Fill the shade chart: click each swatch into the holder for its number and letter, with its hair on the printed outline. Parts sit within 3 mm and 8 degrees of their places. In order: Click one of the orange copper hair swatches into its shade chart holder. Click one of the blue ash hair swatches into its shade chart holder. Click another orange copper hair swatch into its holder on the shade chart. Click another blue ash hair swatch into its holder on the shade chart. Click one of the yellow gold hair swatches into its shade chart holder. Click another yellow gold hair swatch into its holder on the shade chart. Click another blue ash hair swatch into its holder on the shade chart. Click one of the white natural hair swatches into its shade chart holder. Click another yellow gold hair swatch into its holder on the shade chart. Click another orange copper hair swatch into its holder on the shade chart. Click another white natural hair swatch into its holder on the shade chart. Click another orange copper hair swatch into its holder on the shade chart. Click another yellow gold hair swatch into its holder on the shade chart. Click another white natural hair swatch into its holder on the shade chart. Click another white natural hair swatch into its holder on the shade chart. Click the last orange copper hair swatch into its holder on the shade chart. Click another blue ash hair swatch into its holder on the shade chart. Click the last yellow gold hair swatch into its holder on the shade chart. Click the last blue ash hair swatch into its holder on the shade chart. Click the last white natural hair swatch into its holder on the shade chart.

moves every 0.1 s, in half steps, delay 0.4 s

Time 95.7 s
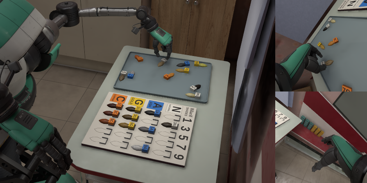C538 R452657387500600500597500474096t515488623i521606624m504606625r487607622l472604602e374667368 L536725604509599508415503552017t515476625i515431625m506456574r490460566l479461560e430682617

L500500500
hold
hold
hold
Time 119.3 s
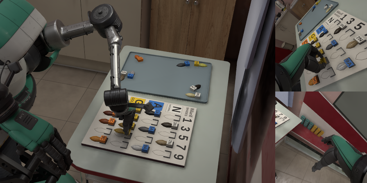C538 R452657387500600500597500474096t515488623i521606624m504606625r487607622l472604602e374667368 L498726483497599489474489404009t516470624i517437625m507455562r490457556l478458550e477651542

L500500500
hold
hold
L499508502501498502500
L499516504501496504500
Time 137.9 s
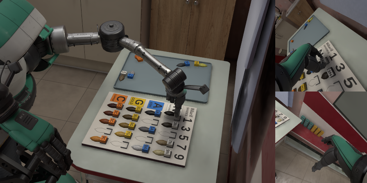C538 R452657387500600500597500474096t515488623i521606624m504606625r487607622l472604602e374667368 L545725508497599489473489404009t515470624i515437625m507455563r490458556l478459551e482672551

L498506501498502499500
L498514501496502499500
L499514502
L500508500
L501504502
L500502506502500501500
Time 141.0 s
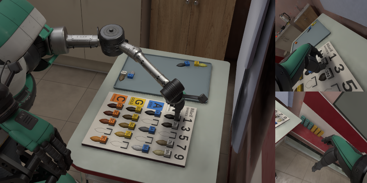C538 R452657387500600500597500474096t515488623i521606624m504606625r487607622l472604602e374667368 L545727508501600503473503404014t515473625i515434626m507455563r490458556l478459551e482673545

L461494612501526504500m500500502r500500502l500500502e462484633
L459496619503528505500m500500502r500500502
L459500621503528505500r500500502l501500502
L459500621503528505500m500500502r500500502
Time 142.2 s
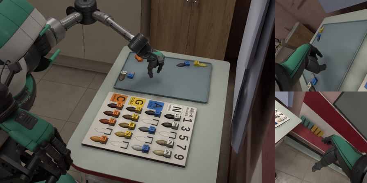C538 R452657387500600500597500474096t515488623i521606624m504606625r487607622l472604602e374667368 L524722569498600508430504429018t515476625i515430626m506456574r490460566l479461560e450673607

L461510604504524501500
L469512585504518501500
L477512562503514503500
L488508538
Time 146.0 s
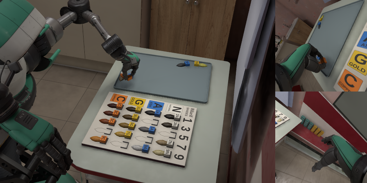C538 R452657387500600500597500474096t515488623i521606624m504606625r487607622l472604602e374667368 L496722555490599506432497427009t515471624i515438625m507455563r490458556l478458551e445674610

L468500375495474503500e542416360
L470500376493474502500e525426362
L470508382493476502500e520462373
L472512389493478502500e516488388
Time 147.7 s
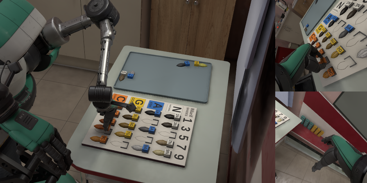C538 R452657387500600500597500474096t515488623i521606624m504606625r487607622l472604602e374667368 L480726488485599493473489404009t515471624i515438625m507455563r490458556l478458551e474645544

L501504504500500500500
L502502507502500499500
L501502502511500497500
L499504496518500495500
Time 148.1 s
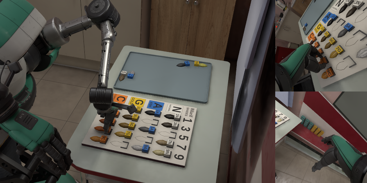C538 R452657387500600500597500474096t515488623i521606624m504606625r487607622l472604602e374667368 L480728488484598491474487404009t515471624i515438625m507455563r490458556l478458551e475646544

L498506493520500495500
L498508493518500495500
L499514496511500497500
L499520498
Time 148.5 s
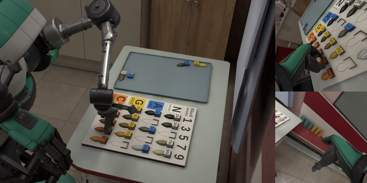C538 R452657387500600500597500474096t515488623i521606624m504606625r487607622l472604602e374667368 L480729489485599494474490404010t516471624i515438625m507455563r490458556l478458551e475646543

L498520499
hold
L500510500
L500500500
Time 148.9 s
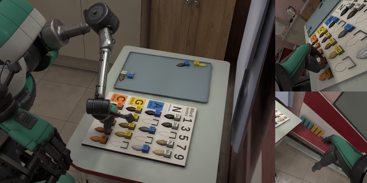C538 R452657387500600500597500474096t515488623i521606624m504606625r487607622l472604602e374667368 L480730488488599506474503404009t515471624i515438625m507455563r490458556l478458551e474647535

L500496500
L500494500
L500494500
hold
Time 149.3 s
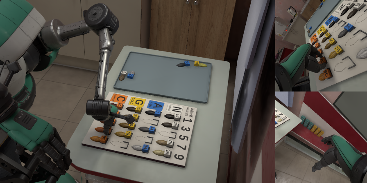C538 R452657387500600500597500474096t515488623i521606624m504606625r487607622l472604602e373667368 L480730488489599506474503404009t515470624i515437625m507455563r490458556l478458551e474648535

hold
L500498500t501489497i502512497
Lt500501500i500501500
Li500499500
L500496500t500501500i500499500
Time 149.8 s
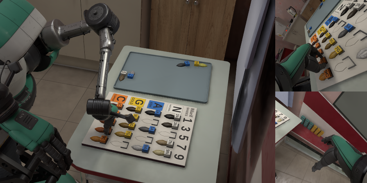C538 R452657387500600500597500474096t515488623i521606624m504606625r487607622l472604602e374667368 L480730488488599506474503404010t515471624i515437626m507455563r490458556l478458551e474647535

L500490500t500501500i500498500
L500484500t500502500i500498500e494488500
L502476507t500503500i500497500
L510472515501498498500m500501505r500500503l500502504
L527472538499496496500m500500506r500501504l500501503e489470534
L543480563499494496500m500500506r500502507l501502505e484462550
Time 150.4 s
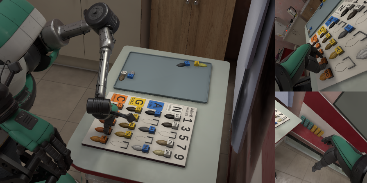C538 R452657387500600500597500474096t515488623i521606624m504606625r487607622l472604602e374667368 L480728488488599506474503404013t515473624i515434626m507455563r490458556l478458551e474647535

L559488587498490493500m499499504l501500503e487472569
L568496599498488491500m499500502r500500504l500500503e493490581
L573500607501488490500m500500502r500500502l500500502e499510589
L574500607501488490500m500500502r500500502e495514588
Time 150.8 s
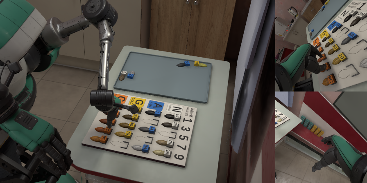C538 R452657387500600500597500474096t515488623i521606624m504606625r487607622l472604602e374667368 L484723494490599506476503403017t515475624i515432626m507456568r490459560l478459554e472643539

L574500607501488488500m500500502l501500501e489510580
L574500607501488488500m500500502l501500501e486514573
L574498607501488488500e490530576
L574500607501488488500l500501501e490540576
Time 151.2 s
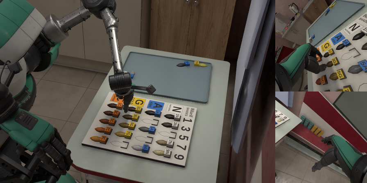C538 R452657387500600500597500474096t515488623i521606624m504606625r487607622l472604602e374667368 L499722514495600504484503401017t515476624i515431626m506456571r490460565l478460558e470640556

L574500607501488488500e491552572
L574500607501488488500e490550561
L574500609501488488500e488546553
L574498607503488488500e492540537
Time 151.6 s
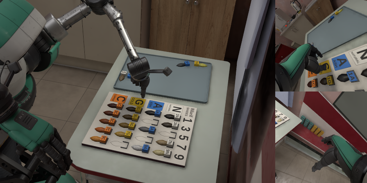C538 R452657387500600500597500474096t515488623i521606624m504606625r487607622l472604602e374667368 L514722536502600503493503400017t515476624i515431626m506456573r490460566l479460559e468644572

L573500607503488488500e497538526
L574500607503488488500e499534518
L574500607503488488500e503534513
L573502605503488488500
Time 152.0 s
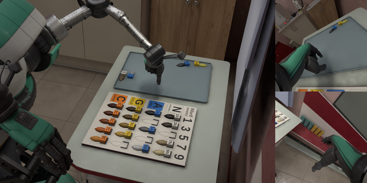C538 R452657387500600500597500474096t515488623i521606624m504606625r487607622l472604602e374667368 L530722559509600503502503400017t515476624i515431626m506456574r490460566l478461559e466654586

L570508600503488488500e512536493
L565508590503490488500e519530484
L550512574503492490500
L539510554502494492500
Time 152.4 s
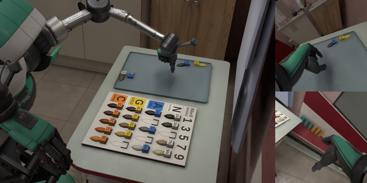C538 R452657387500600500597500474096t515488623i521606624m504606625r487607622l472604602e373667368 L545722581516599505510504401017t515476624i515431626m506456574r490460566l478461559e465661590

L525508532
L513504514
hold
L500498500501500498500
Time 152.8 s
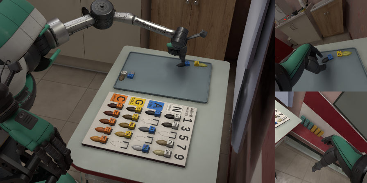C538 R452657387500600500597500474096t515488623i521606624m504606625r487607622l472604602e374667368 L558725599521597508518504402017t515476624i515431626m506456574r490460566l478461559e469667587

hold
L500500500
hold
hold
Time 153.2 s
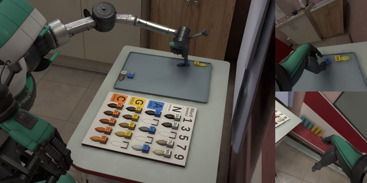C538 R452657387500600500597500474096t515488623i521606624m504606625r487607622l472604602e374667368 L560725602523597508518504402017t515476624i515431626m506456574r490460566l478461559e470669585

hold
L514510504500498500500
L523522506
L522528504
L512524501501500498500t500497500i500505500
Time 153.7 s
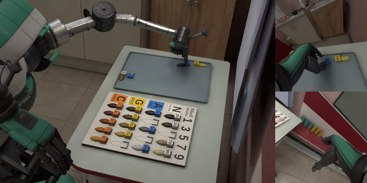C538 R452657387500600500597500474096t515488623i521606624m504606625r487607622l472604602e374667368 L560725602523597508519504402017t515476624i515431626m506456574r490460566l478461559e470669585

L504516501t500495500i500507500
L500508500t500495500i500507500
Lt500498500i501508499
L500502500t500492498i501510497
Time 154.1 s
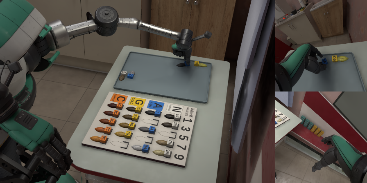C538 R452657387500600500597500474096t515488623i521606624m504606625r487607622l472604602e374667368 L564729603522597508519504402017t515476624i515431626m506456574r490460566l478461559e474672580

Lt501484495i503517494m500500497r500500497l501499498
L500498500t502476492i504523491
L500490500i504522491m500500497r500500497l501499497
L500478500m500500497r500500497
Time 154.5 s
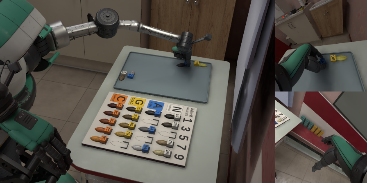C538 R452657387500600500597500474096t515488623i521606624m504606625r487607622l472604602e374667368 L564731603523597509520504402011t515473625i515437626m506456574r490460566l478461559e474673580

L496466493m500500497l500500498
L492458483500502500500m500500497r500500497l500500498
L482460458498506499500e487466519
L473470432496508499500t503477492m500500497r500499497l500499498
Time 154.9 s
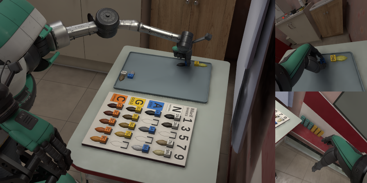C538 R452657387500600500597500474096t515488623i521606624m504606625r487607622l472604602e374667368 L565730603523597509520504402010t515471624i516439626m506456570r490460563l479460556e474673580

L461484408496512501500
L455494392494514500500m500500497r500499498l500499498
L451500383494514500500e486486515
L451500383494514500500e495486503
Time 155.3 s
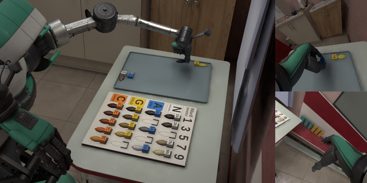C538 R452657387500600500597500474096t515488623i521606624m504606625r487607622l472604602e374667368 L562723597524597507517503401010t515472624i516439626m507456567r490460560l478460554e472668582

L451500383493516502500m500499499r500499499l500500499e502490494
L452502381493516502500e508492486
L452500381493516502500e510488480
L450502381493516502500r500499499e514488473
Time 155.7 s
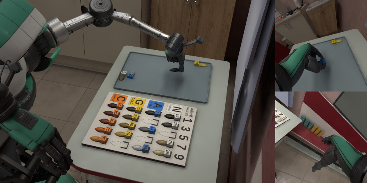C538 R452657387500600500597500474096t515488623i521606624m504606625r487607622l472604602e374667368 L553721574525597502507500400009t515471624i516438626m507456564r490459557l478459552e468664587

L450500381493516502500
L452500381493514502500
L451502383493514502500
L451502383494516500500e520490449
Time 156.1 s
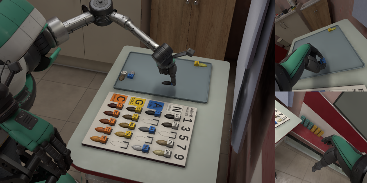C538 R452657387500600500597500474096t515488623i521606624m504606625r487607622l472604602e374667368 L542721550524597495496496400010t515471624i516438626m507455563r490458556l478459551e469662585

L453508390494516500500e519490445
L459512400495514503500
L466516420495510503500
L475516441496508501500
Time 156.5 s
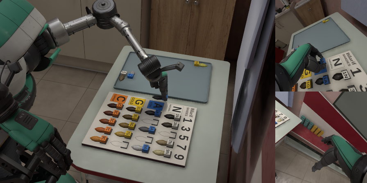C538 R452657387500600500597500474096t515488623i521606624m504606625r487607622l472604602e373667368 L532722525523597489485492401010t515471624i516438626m507455563r490457556l478459551e473661577

L485510465t504478492
L492504483
L497500495
L500500500499502502500
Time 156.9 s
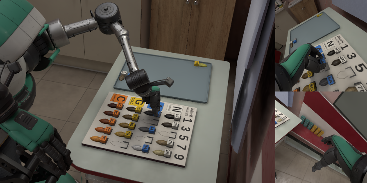C538 R452657387500600500597500474096t515488623i521606624m504606625r487607622l472604602e373667368 L524724505521596484476489403010t515471624i516438626m507455563r490457556l478459551e477660565

hold
L500500500500500500500
hold
hold
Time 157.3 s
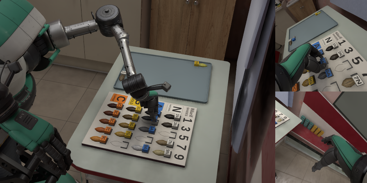C538 R452657387500600500597500474096t515488623i521606624m504606625r487607622l472604602e373667368 L522725501521596483475489404010t516471624i516438626m507455563r490457556l478459551e478661562

hold
L499508502502498501500
L499518504504498501500
L499518502504498501500
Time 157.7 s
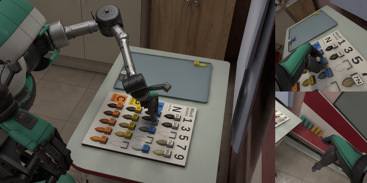C538 R452657387500600500597500474096t515488623i521606624m504606625r487607622l472604602e373667368 L523726501520596483475489404010t516471624i516438626m507455563r490457556l478459551e478661562

L499510502
L499504504
L500502506502500499500
L501502502511500497500e502494484
L499504498520500495500
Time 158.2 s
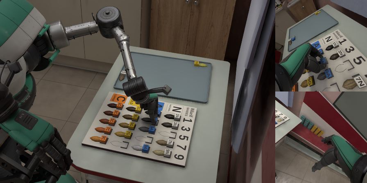C538 R452657387500600500597500474096t515488623i521606624m504606625r487607622l472604602e373667368 L523728502520597485476490403010t516471624i516438626m507455563r490457556l478459551e479663561

L500506494522500496500
L500508494518500496500
L499514496509500496500
L501520498t501478493
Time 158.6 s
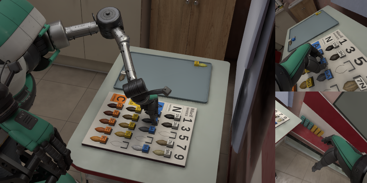C538 R452657387500600500597500474096t515488623i521606624m504606625r487607622l472604602e373667368 L523729502521597488476494403010t517472624i516439625m507455563r490457556l478459551e479662560

L502522499
hold
L502510501
L500500500
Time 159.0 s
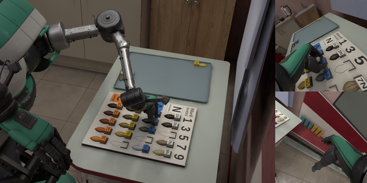C538 R452657387500600500597500474096t515488623i521606624m504606625r487607622l472604602e374667368 L523730502524597500476506403010t517471624i516439625m507455563r490457556l478459551e480662553

L500496500
L500494500
hold
L498494499500500500500
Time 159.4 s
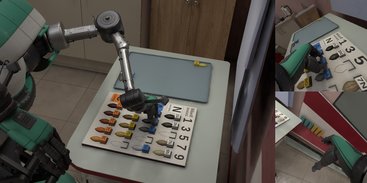C538 R452657387500600500597500474096t515488623i521606624m504606625r487607622l472604602e374667368 L523730502525597500476506403010t517471624i516438625m507455563r490457556l478459551e480663553

Le497488497
hold
hold
L498498499t500483495i502517494
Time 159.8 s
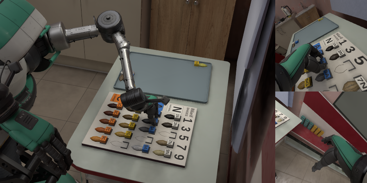C538 R452657387500600500597500474096t515488623i521606624m504606625r487607622l472604602e374667368 L523729502524597500476506403010t517471624i516438625m507455563r490457556l478459551e480663553

L500500500t500494499i501506499
Lt500501500i500499500
L498496501t500501500
L499492502t500502500i500499500
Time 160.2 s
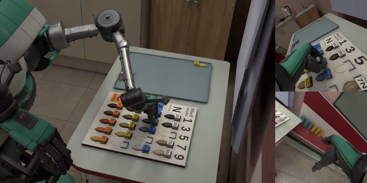C538 R452657387500600500597500474096t515488623i521606624m504606625r487607622l472604602e373667368 L523729501524597500476506403010t516472624i516438626m507455563r490457556l478459551e480661552

L499484502t500502500i500498500
L502476507t500504500i500496500
L508472517t500502500i500496500m500500502r500501502l500500501
L520474543t499500500m500502506r500501504l501502503
L533480571501498498500i499498500m500502507l501502505
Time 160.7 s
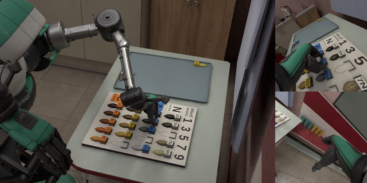C538 R452657387500600500597500474096t515488623i521606624m504606625r487607622l472604602e373667368 L523728502524597500476506403014t516474624i516436626m507455563r490457556l478459551e480661553

L544488597499498496500m500501507r500501506l501501503
L553496612499498496500m500500502l500500502e478498579
L555500619499498496500m500500502r500501505l500500502e472498579
L555500619499498496500m500500502r500500502e472506573
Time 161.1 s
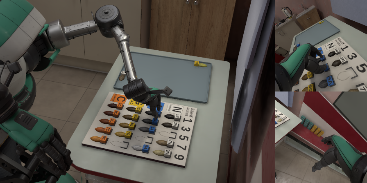C538 R452657386500600500597500474096t515488623i521606624m504606625r487607622l472604602e373667368 L526723508524597500476506403017t516476624i516432626m507456567r490458559l478460553e479659557

L555496619499496496500r500500502l500500502e471510567
L554500620499496496500m499500502e471514561
L554500620499498496500l500500502e473510553
L555498619499498496500l501500501
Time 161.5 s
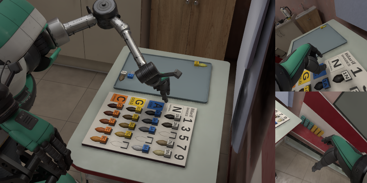C538 R452657387500600500597500474096t515488623i521606624m504606625r487607622l472604602e374667368 L537722531527596499478506403017t516476624i515431626m507457572r490460565l478461557e474659573

L555498619499498496500l501500501
L555500619499498496500
L555500619499498496500
L553502618500496494500
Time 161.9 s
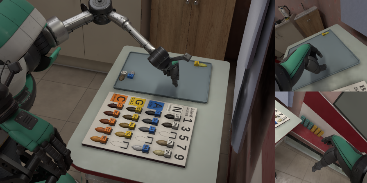C538 R452657387500600500597500474096t515488623i521606624m504606625r487607622l472604602e374667368 L548722556529596499480505402017t516476624i515431626m506457574r490460566l478461559e468661586

L551506611
L547510602499498496500
L538512581499498496500
L527512559
